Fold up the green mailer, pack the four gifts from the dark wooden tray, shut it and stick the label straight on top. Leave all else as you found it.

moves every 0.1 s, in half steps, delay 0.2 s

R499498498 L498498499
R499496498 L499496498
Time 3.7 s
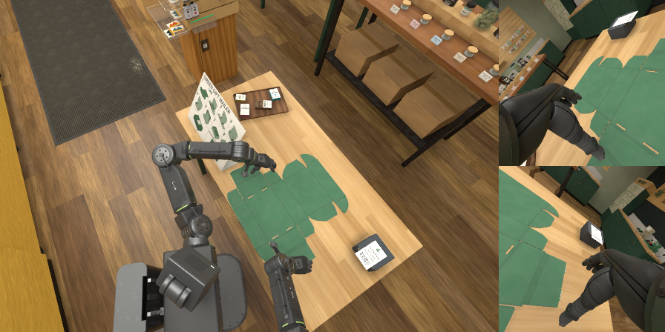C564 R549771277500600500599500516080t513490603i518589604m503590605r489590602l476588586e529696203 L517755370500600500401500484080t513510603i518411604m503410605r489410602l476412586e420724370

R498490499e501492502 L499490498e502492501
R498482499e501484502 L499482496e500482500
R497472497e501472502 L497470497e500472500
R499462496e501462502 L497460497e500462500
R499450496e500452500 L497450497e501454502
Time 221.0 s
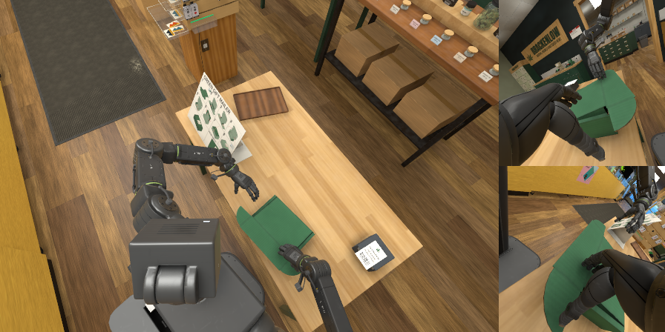C564 R543776279506600494433509573080t513489603i518588604m503589605r489590602l477588586e571713196 L498766344514592462418532547080t513511603i518411604m503411605r489410602l477415587e412699358

Rm500500501 L509528414562536517500
L511534432548526513500
L511542453531516507500
L510550470
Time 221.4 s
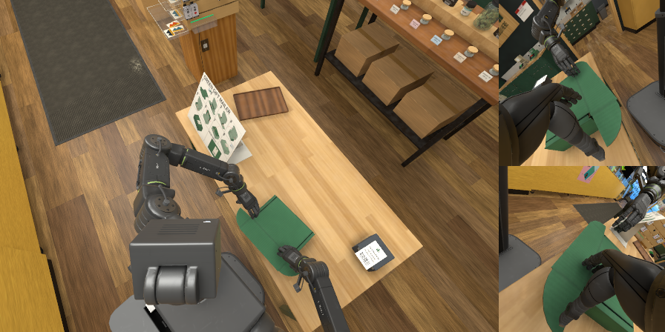C564 R543781279506600494433509573080t513489603i518589604m503590605r489590602l477588586e569715196 L499771330497600496429501570080t513511603i518411604m503411605r489410602l477415587e418697361

L509550481
L505538488
hold
hold
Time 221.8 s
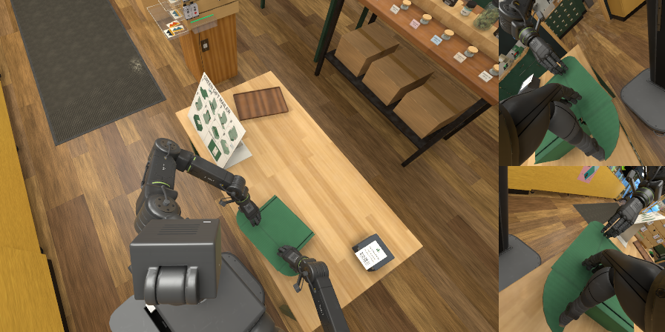C564 R543781279506600494433509573080t513489603i518589604m503590606r489590602l477588586e569715196 L501779325494600506432492573080t513511603i518411604m503411605r489410602l477415587e424702361

hold
Rm500500499 L499500498
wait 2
R499500498
hold
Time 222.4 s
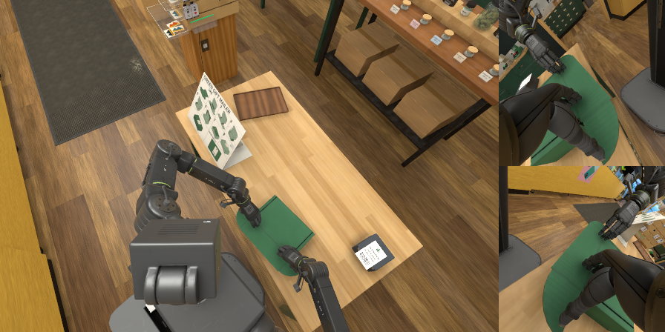C564 R543781279506600494433509573080t513489603i518589604m503590605r489590602l477588586e569715196 L501781325494600506432492573080t513511603i518411604m503411605r489410602l477415587e425704360

hold
L499498498
Rm500500501
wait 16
Rm500499499
hold
hold
hold
Rm500500501
hold
hold
hold
Rm500501500
hold
hold
hold
hold
hold
hold
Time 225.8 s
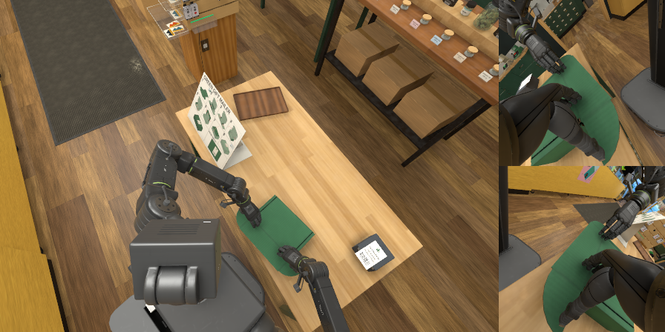C564 R543781279506600494433509573080t513489603i518589604m503590605r489590602l477588586e569715196 L501781325494600506432492573080t513511603i518411604m503411605r489410602l477415587e425704360

Rm500501500
hold
hold
hold
hold
hold
hold
Rm500502500
hold
hold
hold
hold
hold
Rm500500499
hold
hold
hold
Rm500499501
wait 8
Rm500499500
hold
hold
Rm500498500
hold
hold
Rm500499501
hold
hold
hold
hold
R497506490509500510500m501500500 L493508492491500492500
R495514485520498517500 L492518486480500483500
R497520484529498527500m500501500 L490524488472500475500
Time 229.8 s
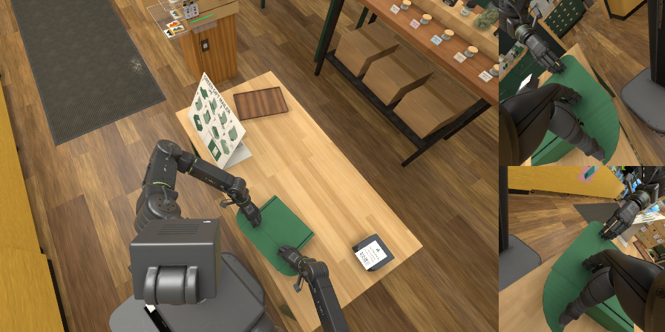C564 R543781279506600494433509573080t513489603i518589604m503589606r489590602l477588586e569715196 L501781325494600506432492573080t513511603i518411604m503411605r489410602l477415587e425704360

R502522485535500531500 L490524495465500469500
R504522493537502533500 L494524500464498465500
R503524497540502534500 L498524501462498463500
R499524502540502534500 L504524499462498463500
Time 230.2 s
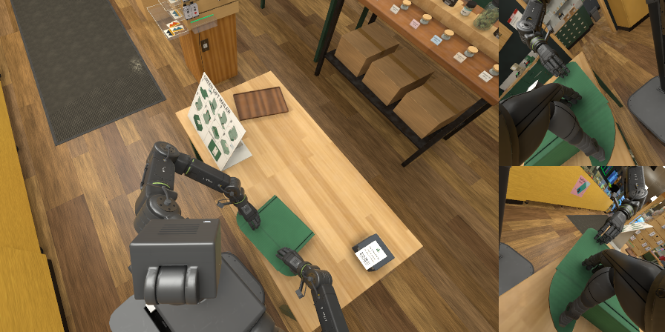C564 R542784277493600506431491572080t512489603i518589604m504590606r489590602l477588586e568714191 L500783323505600493433509574080t512511603i518411604m503410605r489410602l477415587e422705358

R494524508540502534500 L507524494462498463500t501499500
R488524514540502534500 L512524486461498462500
R483522520539502532500t501500500 L516522478464498463500
R481518520535500521500 L520516477478498467500
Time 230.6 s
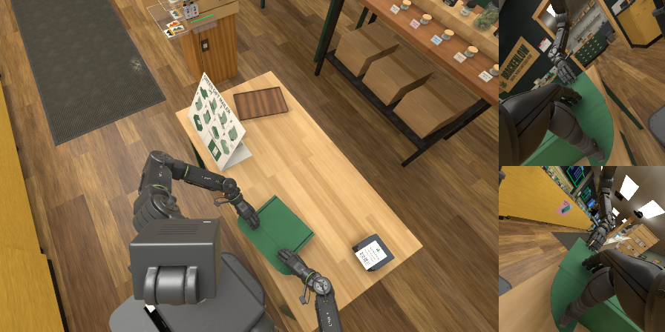C564 R542787278475593526436464568080t512489603i518589604m503590606r489590602l477588586e563719189 L501787322523593473437536569080t512511603i518411604m503410605r489410602l477415587e418712352

R483512520530500503500 L519512480493498471500t502499501
R486508515525500486500 L514508485511500474500
R491504511520500477500 L509506489520500477500
R493502506515500479500t500502501 L506502492520500483500t500498500
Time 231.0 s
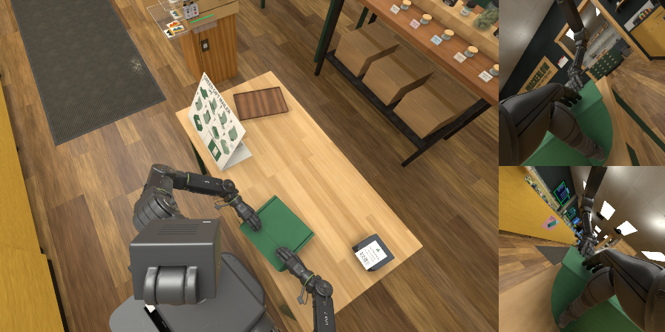C564 R539790282463583543442444559080t513488603i518589604m503590606r489590602l477588586e555727192 L505790319540583461445556562080t513511603i518411604m503410605r489410602l477415587e419721344

hold
Rt499502500 L501500498t499497500
Lt498497500
Rt498501500
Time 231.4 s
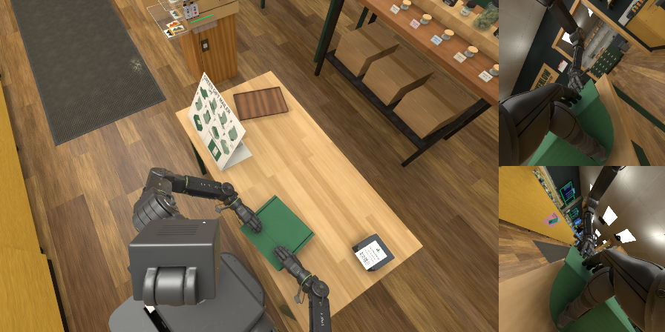C564 R538791283472582550437445554080t514488603i518589604m503590606r489590602l477588586e552728191 L506790318548582468450555567080t514511603i518411604m503410605r489410602l477415587e418723342

Rt498501500 Lt498497501m500500501
Rm500500499
Rt498502500i499500500 Lt499496501
Lt499495501
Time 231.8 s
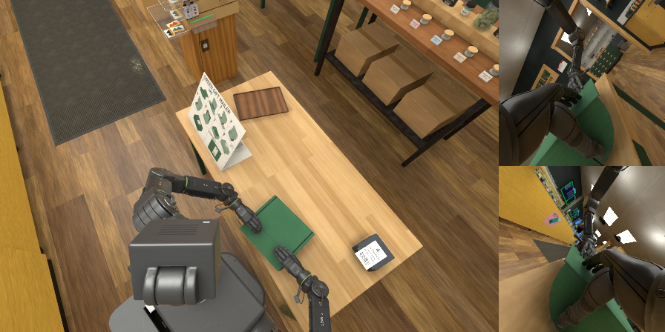C564 R538791284472582551436445554080t513488602i518589604m503590606r489590602l477588586e552728191 L506790318549582469451555567080t513510603i518411604m503410605r489410602l477414587e417723342

Li500502501
Rt499502501 Lt499497500i499503501
Lt499499500i499505501m500501500
Rt500503501 Li499505501
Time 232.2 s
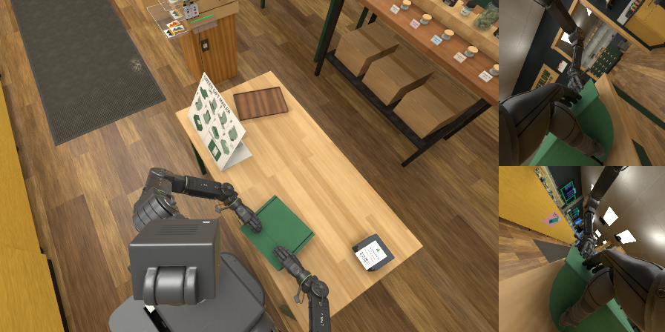C564 R538791283472582551436445554080t512489602i517590604m503590605r489590602l477588586e552728191 L506790318549582469451555567080t513507604i518410604m503410606r489410602l477414587e417723342

Rt500504501 Li500506502
Ri501499500 Li500507502
R498502501503500503500t500504501 L500502500500500500500i500508502
R498504501507500504500 L500502500501500498500i500508502
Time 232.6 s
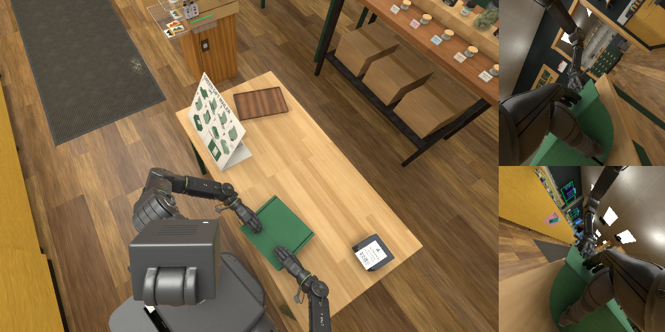C564 R538791283473582551436445554080t512490603i517590604m503590605r489590602l477588586e552728191 L506790318549582469451555567080t512508603i517412604m503410606r489410602l477414587e417723342

R498506501511500497500 L500504500506500492500t500499500i500508502
R501506502515500489500t501503501 L500506500512500486500i500509502
R501506502518500482500 L501508502518500482500t501499500i499510502
R501506502518498482500 L501508502518500482500i499511502
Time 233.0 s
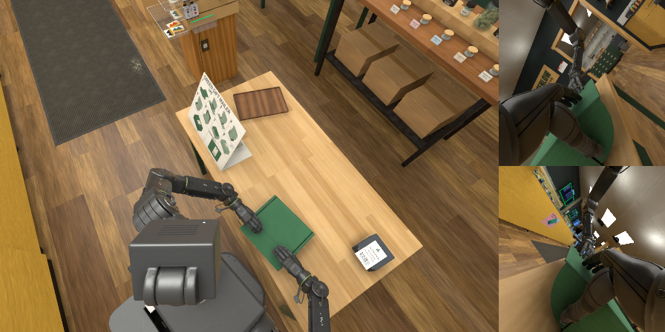C564 R538791284472580553437443552080t512492604i518589604m503590605r489590602l477588586e551729191 L506790318550581469452556568080t512508603i518413605m503411606r489410602l477413586e417723342

R501506502518498490500 L502508501510502484500
R501506504515496500500m500500501 L502508501502502487500i500512503
R501506504512496505500t500501500 L504510501497504489500t499499500i501512503
R500506506511496507500i500497501 L505512503493504490500
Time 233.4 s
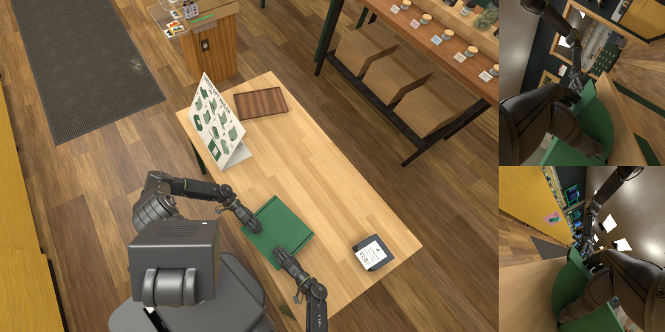C564 R539792284478576561432443546080t513493604i518590603m503590605r489590602l477588586e549730191 L507791318557578475457555572080t514508603i517413604m503411606r489410602l477413586e416724340

R500508506511494509500i500495501m500499500 L504512501491504490500
R499508504511494509500t500501500i500494502 L504510501491504490500
R499508504511494509500i500493502 L504512499491504490500
R499508504511496507500i500492503 L506510498493504490500
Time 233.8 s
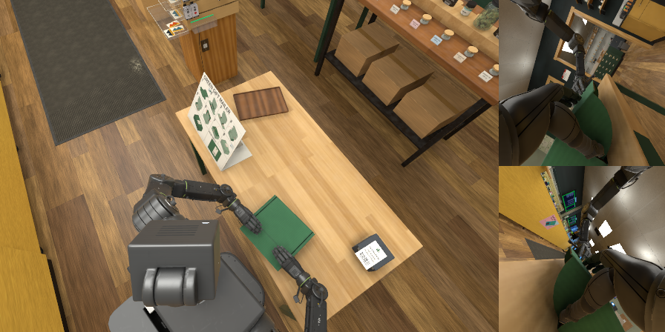C564 R539792285474571565433438541080t513492603i517590603m503590605r489590602l477588586e547732193 L507792318562573471463560571080t513508603i517413605m503411606r489410602l477413586e418727338

R497506505508496506500i500490503 L506510498494504493500t499498501
Ri500489503
Ri500489503
Ri500489502 Li501512503
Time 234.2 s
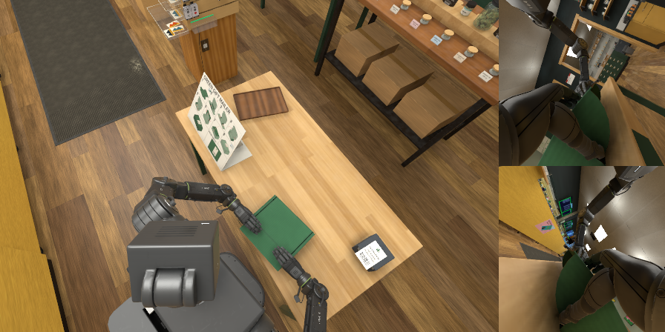C564 R539793285470567568434434536080t513491603i517589604m503590605r489590602l477588586e546733196 L508792318565569467467565569080t513510602i517413605m503411606r489410602l477413586e421729336

Ri500488502 Lt500494501
Rt500504500 Lt500495501
R500506506i501488503
hold
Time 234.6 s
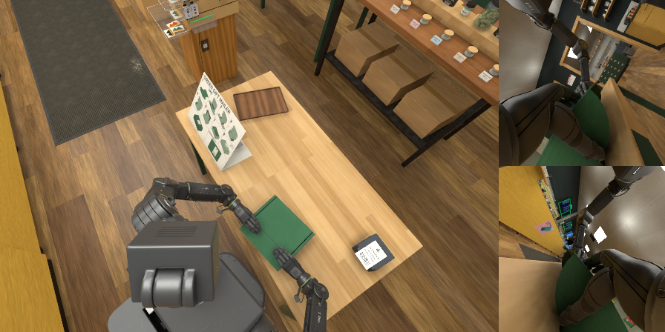C564 R538793285469566568434433535080t513490603i517587604m503590605r489590602l477588586e546733197 L508792318565568466468565569080t513511602i518412605m503411606r489410602l477413586e421729336

Rt499504501
L504504499
hold
hold
Ri499488502
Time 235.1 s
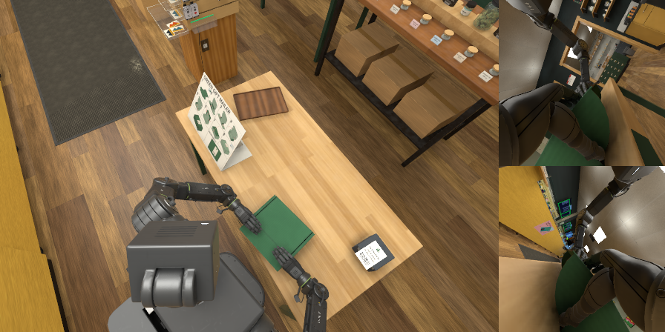C564 R538793285468566568435433535080t513489602i518587605m503590605r489590602l477588586e546734197 L508792318565568465468565569080t513511602i518413605m503411606r489410602l477413586e421729336

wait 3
R499504504498500499500 L504504499502500501500i499512503
R499498502487506491500 L502500499509496510500
R499492498476510482500 L498494499519492521500
R498486494467514474500 L496488499526488530500
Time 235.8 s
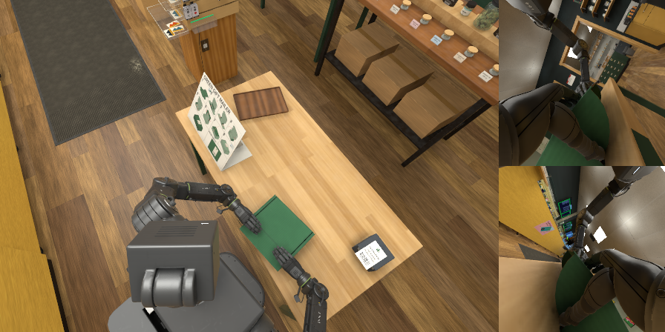C564 R538793285469567568434433535080t513489602i517587604m503590605r489590602l477588586e546733197 L508792318564569466467565569080t513511602i518412605m503411606r489410602l477413586e421729336

R498482492462516472500 L494486500528486531500i501512503
R500484494465514481500t500499500 L496488499519488530500t500501500i501511502
R501488496471510494500t500497500i501488503 L496490501508490527500t500503500
R501492498476506505500i501490503 L498494501497494524500i500509502
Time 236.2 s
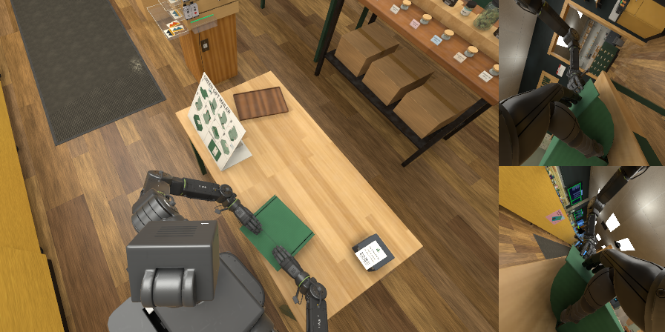C564 R538791284482580557430449550080t512493603i517586605m503590605r489590602l477588586e550729190 L506790318555580478455551574080t513507603i517413605m503411606r489410602l477413586e416724340

R501494498478504511500t501498500i500490502 L499496502492496523500t500502500
Ri500490502 L498496501i500509502
hold
Ri500493501 L498500501499500504500
